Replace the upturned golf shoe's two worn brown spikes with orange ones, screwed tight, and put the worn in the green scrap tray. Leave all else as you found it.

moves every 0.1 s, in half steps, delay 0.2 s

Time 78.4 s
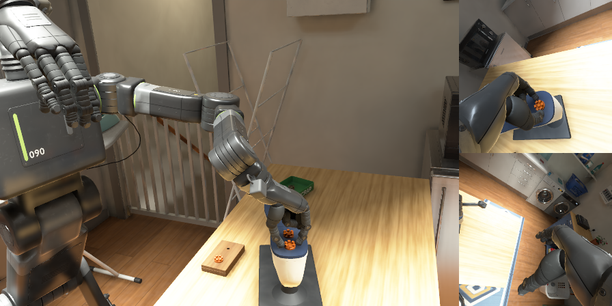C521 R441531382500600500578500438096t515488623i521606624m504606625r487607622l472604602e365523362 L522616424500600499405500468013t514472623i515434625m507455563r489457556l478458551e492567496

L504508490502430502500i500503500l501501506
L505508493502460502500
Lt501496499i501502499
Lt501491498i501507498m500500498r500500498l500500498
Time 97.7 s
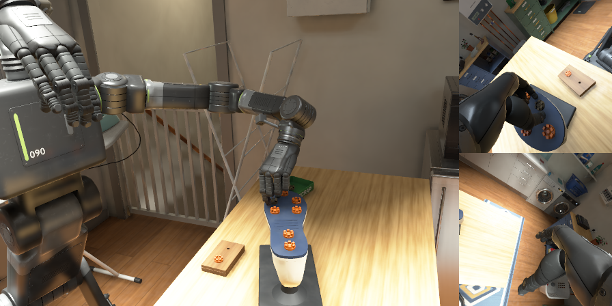C521 R441531382500600500578500438096t515488623i521606624m504606625r487607622l472604602e365523362 L519616473500600500561500579016t515475624i515431625m506456574r490460566l478461559e492569547

L505512497500498500500
Lt500497500i501503500
Lt500491498i501508498m500500497r500500497l501499498
Lt501483496i502516496
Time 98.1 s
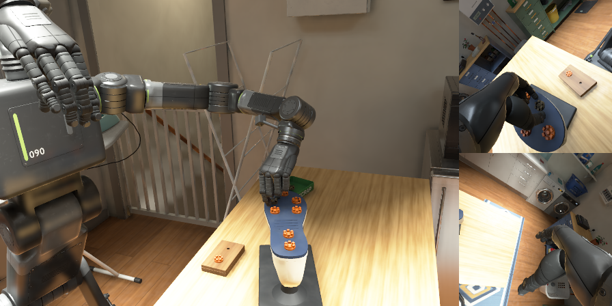C521 R441530382500600500578500438096t515488623i521606624m504606625r487607622l472604602e365523362 L519616473500600499560500580016t515475624i515432625m506456574r490460566l478461559e492569548

Lt502474491i503525491m500500497r500500497l501500497
Lt503469487i505528487m500500497r500500497l500500498
L505510497500492500500m500500497l500500498
L505510497500484500500t503470487i506529487m500500497r500500497l501499498
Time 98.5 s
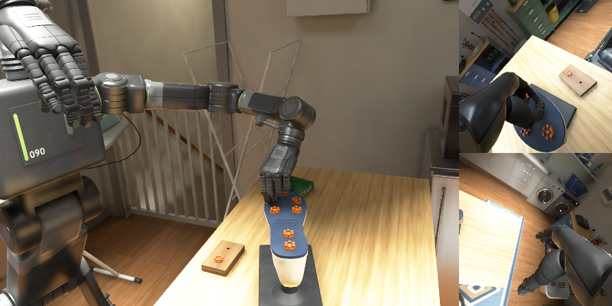C521 R441531382500600500578500438096t515488623i521606624m504606625r487607622l472604602e365523362 L519617473500600500560500580006t516468623i516438624m506456571r490460563l479460557e492569547

L507510495500480500500m500500497l501499498
L507510495500478500500m500500497r500499497l500499498
L509510495500478500500
L511510496500482500500i505527487m500500497r500499498l500500498
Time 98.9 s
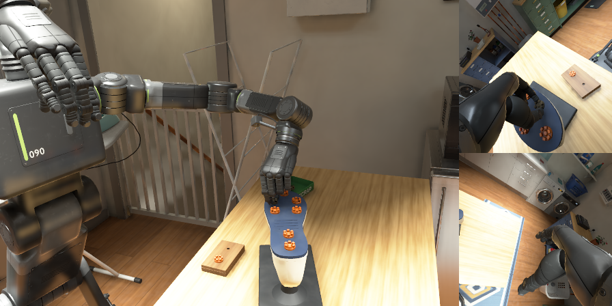C521 R441530383500600500578500438096t515488623i521606624m504606625r487607622l472604602e365523362 L519617473500600500551500586006t514468623i516439624m507456567r490460560l479459554e491569550

L511510496500486500500
L511510496500488500500
L509510495500488500500t507469486m500499499r500499499l500499499
L509510497500488500500
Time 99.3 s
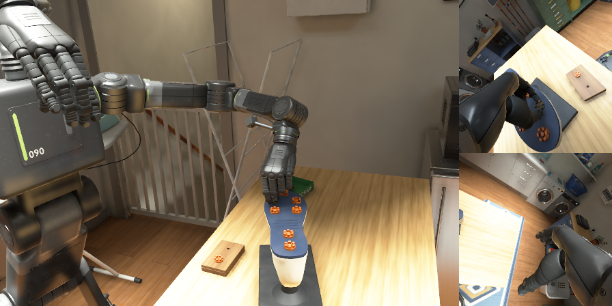C521 R441531382500600500578500438096t515488623i521606624m504606625r487607622l472604602e366523362 L519617473500600500541500591006t513468623i518439624m507456563r490459557l479459552e490569552

L509510497500488500500
L509510495500488500500t509469486r499499499
L509510495500488500500
L509510495500490500500
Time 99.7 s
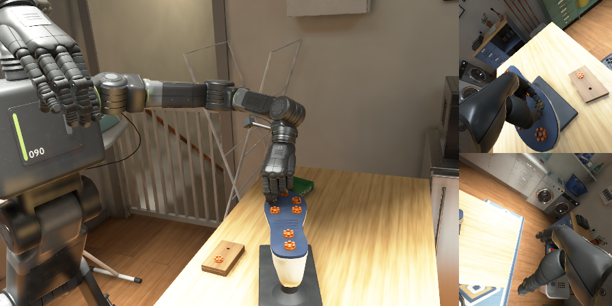C521 R441531382500600500578500438096t515488623i521606624m504606625r487607622l472604602e366524362 L519617473500600500534500594006t512468623i518440624m507455563r490458557l478458551e490568554

L509510497500490498500
L511510498500488498500t512469486
L511510496500486500500
L511510496500486500500
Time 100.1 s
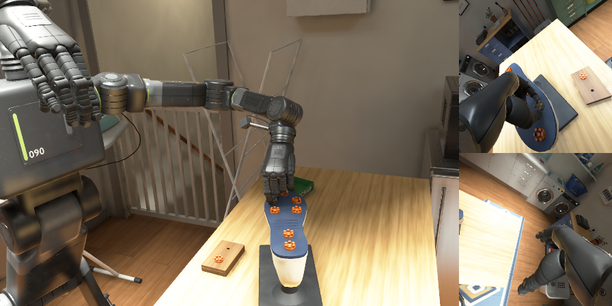C521 R441531382500600500578500438096t515488623i521606624m504606625r487607622l472604602e366524362 L519617473500600500528500596006t510468623i518440624m507455563r490457556l478458551e489568556

L511510498500484500500
L509510497500484500500t514469486
hold
hold
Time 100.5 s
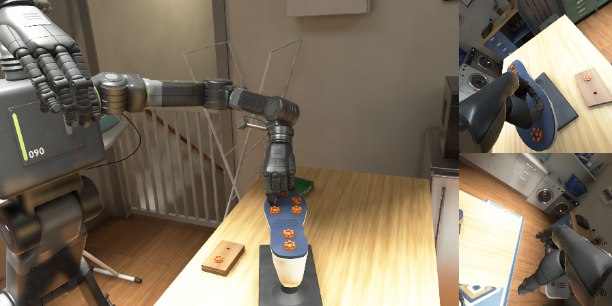C521 R441531382500600500578500438096t515488623i521606624m504606625r487607622l472604602e366524362 L519617473500600500519500598006t511468623i518440624m507455563r490457556l478458551e488568557

hold
L507510497
hold
L505510497502496500500
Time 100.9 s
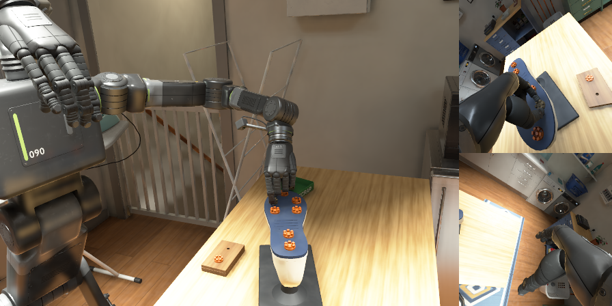C521 R441531382500600500578500438096t515488623i521606624m504606625r487607622l472604602e366524362 L519617473500600500517500599006t517469623i518440624m507455563r490457556l478458551e488567558

L502510498502494500500
L502510498500490500500t501469486
L502510498500486500500
L502510498500486500500
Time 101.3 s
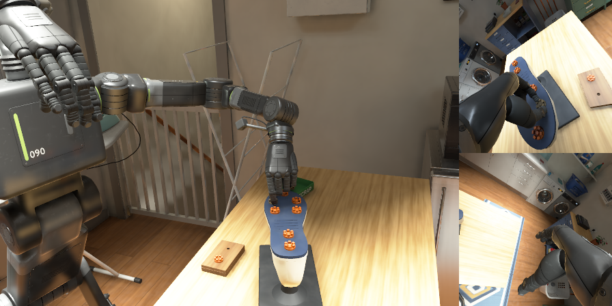C521 R441531382500600500578500438096t515488623i521606624m504606625r487607622l472604602e365523362 L520617473500600500514500599006t523468623i517440624m507455563r490457556l478458551e488567558

L502510498502486500500t499470486
L503510496502488500500
hold
hold
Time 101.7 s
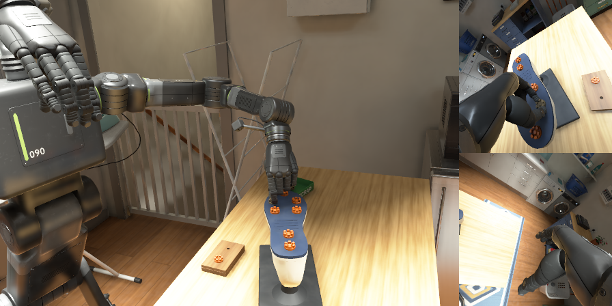C521 R441531382500600500578500438096t515488623i521606624m504606625r487607622l472604602e365523362 L520617473500600500504500600006t522468623i517440624m507455563r490457556l478458551e487567560

hold
L500504498500484500500t499475490i503521491
L496502499500468500500t498480493i502517493
L496502499502446500500t498483495i501514495
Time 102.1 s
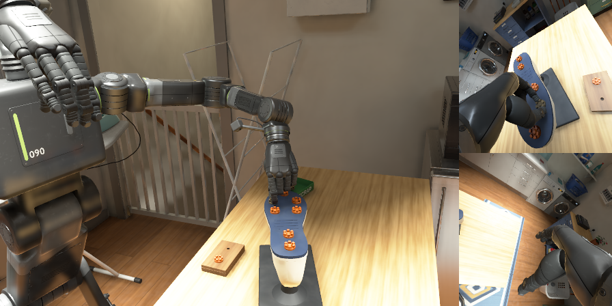C521 R441531382500600500578500438096t515488623i521606624m504606625r487607622l472604602e365523362 L520617473500600500501500600006t521468623i517440624m507455563r490457556l478458551e487567560

L498502498502428500500t500486496i501512496e477474545
L500502498500420500500t501488496i501511496
L500502498500418500500t502489497i501510497
L501502496500414500500t502490497i501509497
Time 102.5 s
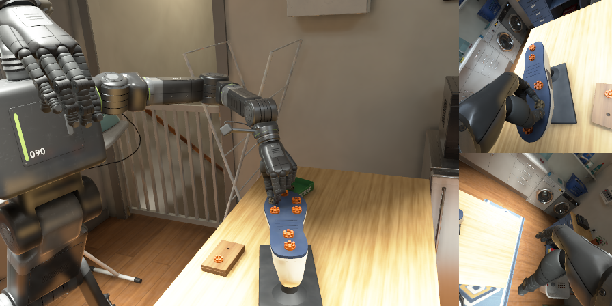C521 R441531382500600500578500438096t515488623i521606624m504606625r487607622l472604602e365523362 L519616473500600501462499592007t516469624i516438624m507455563r490457556l478458551e485565565

L503502494500404500500t502491497
L503502494500398498500t501492498
L503502496500394498500i501509498
L503502496502392500500
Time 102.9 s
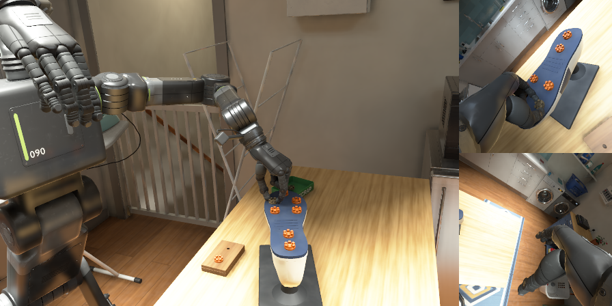C521 R441531383500600500578500438096t515488623i521606624m504606625r487607622l472604602e365523362 L519616474499600500415499552007t516469623i515437624m507455563r490457556l478458551e486565563

L503502496502392500500
L503502496502392500500
L503502496502398500500e519504422
L503504494504400503500e522458425
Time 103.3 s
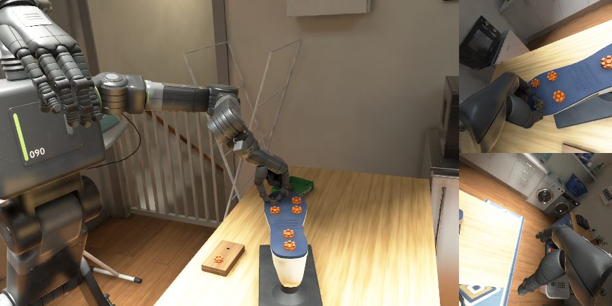C521 R441531382500600500578500438096t515488623i521606624m504606625r487607622l472604602e365523362 L519616474500600499402500481008t516469624i515438625m507455563r490457556l478458551e492571548

L503504494504398503500e523414431
L503502496504398501500t502493498i501506498e516408436
L503502496502416500500t501498499i500502499e508432461
Re486492502 L503502496502446500500t500501500i500499500e503456482
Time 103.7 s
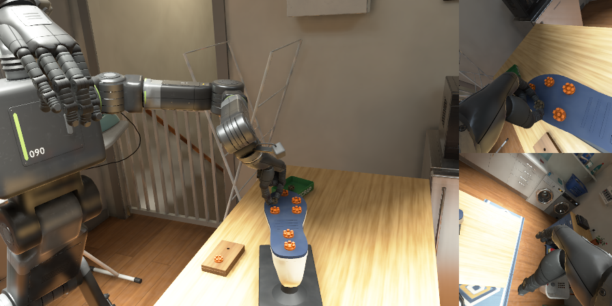C521 R441531382500600500578500438096t515488623i521606624m504606625r487607622l472604602e365523362 L519616473500600499439499421008t515469624i515438625m507455563r490457556l478458551e496565530

L502502498502486502500t501502500i500499500e501460508
L503500496502522502500t501502500i500498500e498450524
L502504498500558502500e498452550
L502502498500586502500
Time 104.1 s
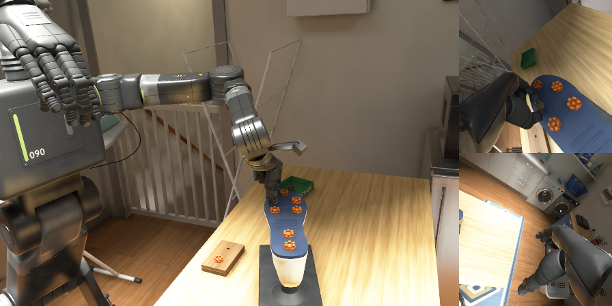C521 R441530382500600500578500438096t515488623i521606624m504606625r487607622l472604602e365523362 L519616473501600500463500407011t515471624i515436625m507455563r490457556l478458551e497555521

L502502498500604502500e491474594
L502504498500612500500
L502502498500616500500
L503500496500618500500
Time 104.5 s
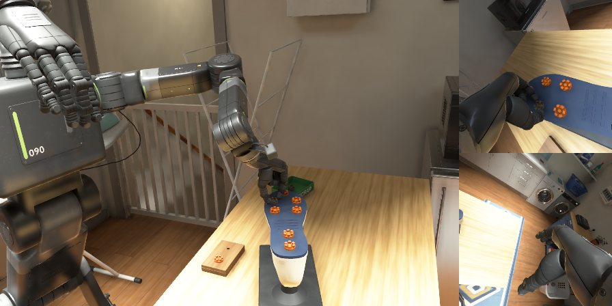C521 R441531382500600500578500438096t515488623i521606624m504606625r487607622l472604602e365523362 L519616473500600500416500446012t515472623i515435624m507455563r490457556l478458551e497548531

L503502496500616500500
L503502496500614500500t500501501i500499501m500501505r500501502l500500502
L503502496498604500500l500500503
L505502497498594500500m500500502e459502578
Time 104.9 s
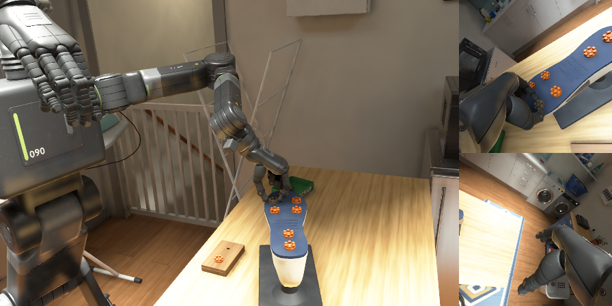C521 R441531383500600500578500438096t515488623i521606624m504606625r487607622l472604602e365523362 L519616474500600501403499525012t515472623i515434625m507455563r490457556l478458551e492549551

L505502497498584500500m500500502r500500502
L505502497500578502500l500501501
L504502499500574502500t500501500m500501503r500500502l500500502
L506502499500570502500i500499500m500500502r500500502l501502503
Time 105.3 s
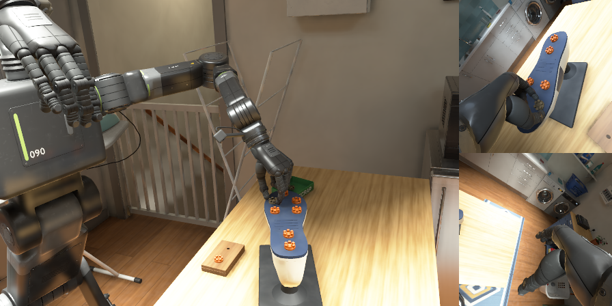C521 R441531382500600500578500438096t515488623i521606624m504606625r487607622l472604602e365523362 L518616473500600501438500578013t515473624i515433625m507456567r490458559l478458554e487550562

L506502499498570500500m500500502l501502503
L505502497498572500500m500500502r500500502l500500502
Re484492499 L503502496500574500500m500500502r500500502l500500502e502524500
L503502496500586500500m500500502r500500502
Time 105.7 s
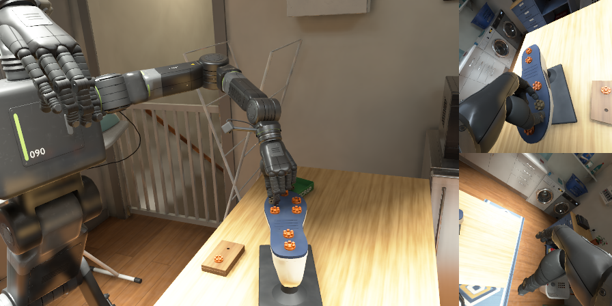C521 R441531382500600500578500438096t515488623i521606624m504606625r487607622l472604602e365523362 L519616474500600500483500599015t515474624i515432625m507457570r490458561l478460557e487551563

L505504497500600500500t500499500i499501500m499500503r500502504l501501502
L505502495500592500500t500495500i500505500
L503504494500570500500r500501502
L503504496500542500500t500495500i500506500
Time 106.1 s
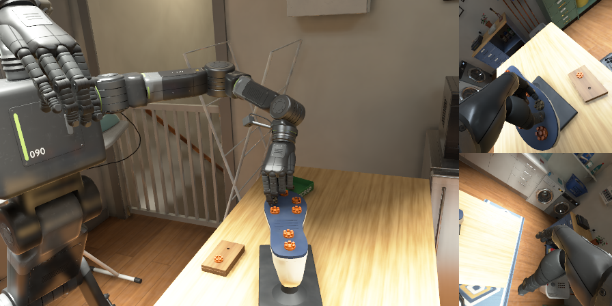C521 R441531382500600500578500438096t515488623i521606624m504606625r487607622l472604602e365523362 L519616473500600500543500590014t515473624i515432626m506457573r490460565l478461559e491555554

Lt500499499i500502499
Lt501494498i501507498m500500499r500500499l500500499
Lt501489497i502511497m500500497r500500497l501500497
Lt501487496i502513496
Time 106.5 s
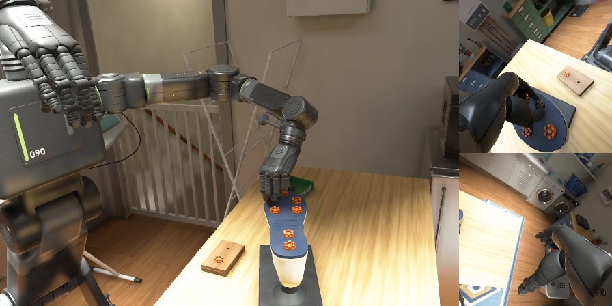C521 R441531382500600500578500438096t515488623i521606624m504606625r487607622l472604602e365523362 L519616473500600499565500576010t515471624i515436626m506457574r490460566l479461560e494557546

L505504497502496500500t500490497i501510497m500500497r500500497l501499497
L504504499502482500500t500494499i500505499m500500497r500500497
L504504499500460500500t500495499m500500497l500500498
L504504499500432500500t501494499m500500497r500499497l500500498
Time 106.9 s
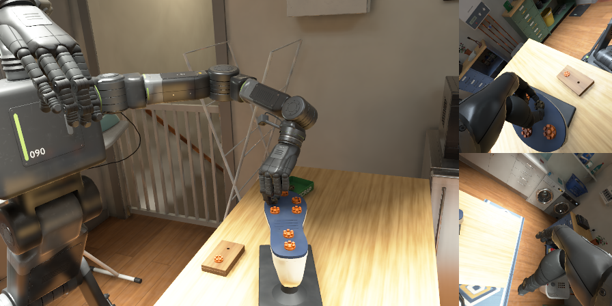C521 R441531382500600500578500438096t515488623i521606624m504606625r487607622l472604602e365523362 L519616473500600500563500578009t515470624i515437625m506457570r490460562l479460556e494557546

L502504498500414500500t501493498i501507498m500500497l500500498
L502504498500410500500t501492498i501508498m500500497r500499498l500499498
L504504499500416500500t502491498i502509497m500500497r500499498l500499498
L504504499500418500500t502490497i502511496m500499498r500499498
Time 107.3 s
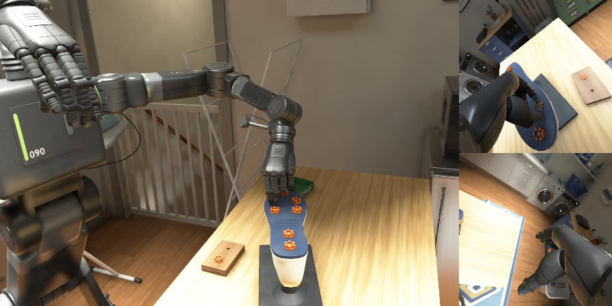C521 R441531382500600500578500438096t515488623i521606624m504606625r487607622l472604602e365523362 L519616474500600501520500598008t514469624i515437625m506456566r490459559l479460554e490556556

L502504498500422498500t503489497i502512496m500499498r500499498l500499498e474486550
L503504496500424498500
L503504496500424500500t502490497m500499499r500499499
L502504498500420500500
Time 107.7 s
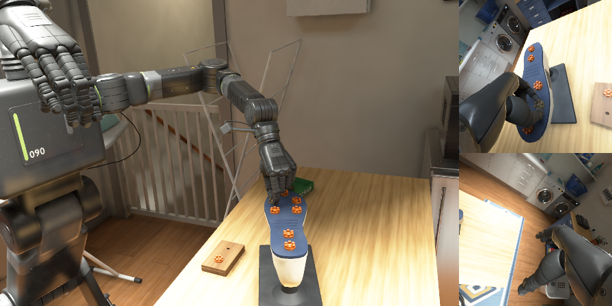C521 R441531382500600500578500438096t515488623i521606624m504606625r487607622l472604602e365523362 L519616474500600501465499593007t515468624i516437625m506456563r490458557l478459551e486554564

L503504496500418500500
L503504496500410500500
L503502496500398500500
L503502496502388500500e528498440
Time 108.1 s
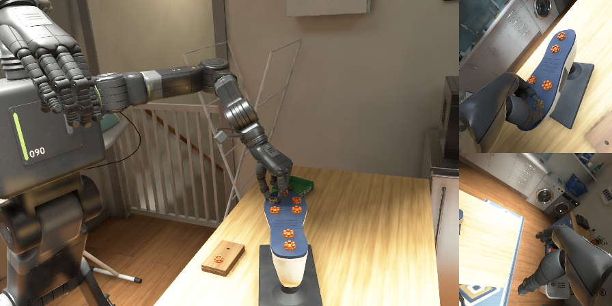C521 R441531382500600500578500438096t515488623i521606624m504606625r487607622l472604602e365523362 L519616473500600500420500560008t514469624i516437625m506455563r490458556l478458551e487554563

L505502497502384500500
L505502497502380500500e528498411
L503504496502380500500
L503502496504384501500t504488497i501510497r499499499e516500415
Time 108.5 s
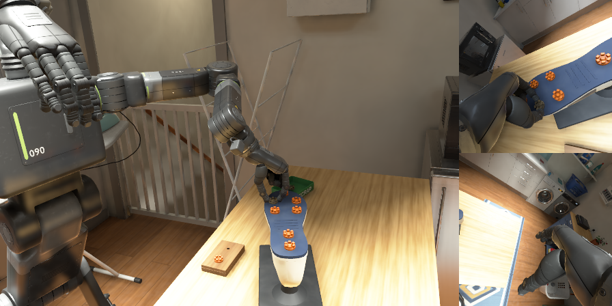C521 R441531382500600500578500438096t515488623i521606624m504606625r487607622l472604602e365523362 L519616473500600499401499487008t514469624i516438625m506455563r490458556l478458551e493555549

L501504496504384503500e511476419
Re484492499 L503502496502394500500t502493499i500506499e505456432
L503502496502420500500t499500500i500501500r501501500e500468462
L503502496502454502500t499501500i500499500
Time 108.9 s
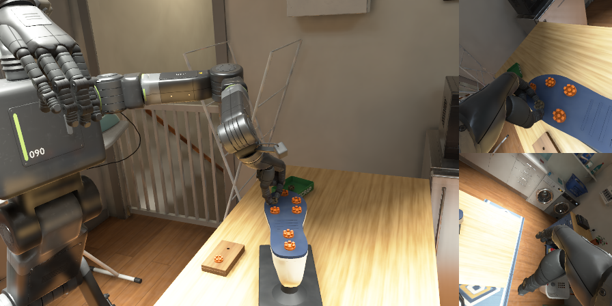C521 R441531382500600500578500438096t515488623i521606624m504606625r487607622l472604602e365523362 L519616473500600499442500419008t515469624i516438625m506455563r490457556l478458551e497555528

L502504498502496502500t500502500
L502504498500538502500t501502500i501498500
L502502498500572502500e498478564
L503502496500594502500
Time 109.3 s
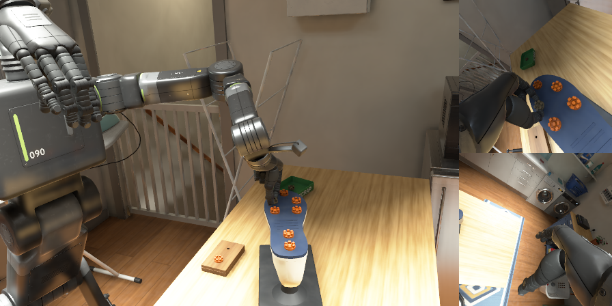C521 R441531382500600500578500438096t515488623i521606624m504606625r487607622l472604602e365523362 L519616473501600500460500408011t513472624i516436625m506455563r491458556l478458551e497551521

L503502496500606500500e489476595
L501504496500614500500
L500502498500616500500i499499500m500501502r500501502l500501501
L502502498500616500500e465502628
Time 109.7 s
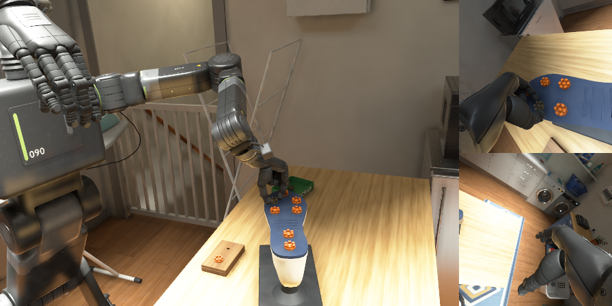C521 R441531382500600500578500438096t515488623i521606624m504606625r487607622l472604602e365523362 L519616473500600500412500453013t514473624i517435625m506455563r491458556l478458551e496548532

L502502498500616500500t500501500i499499500m500501505r499500503l501502503
L503502496500612500500i499499500m500501506r499501503l501501505
L503504496498602500500r500501506
L505502497498592502500t501501500i500499500r500501505l500500502
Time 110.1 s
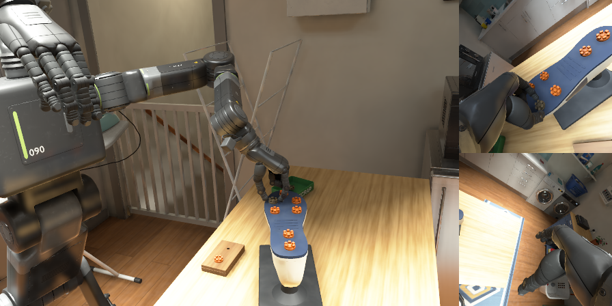C521 R441530383500600500578500438096t515488623i521606624m504606625r487607622l472604602e365522362 L519616474500600501405500532013t514473624i516433625m506456567r490459559l478460553e491548553

L503504496498582502500m500500502r500500504l500500502
L505502497498574502500m500500502r500500502e476496537
L505502497500570500500m500500502r500500502l500500502
L505502497500572500500m500500502
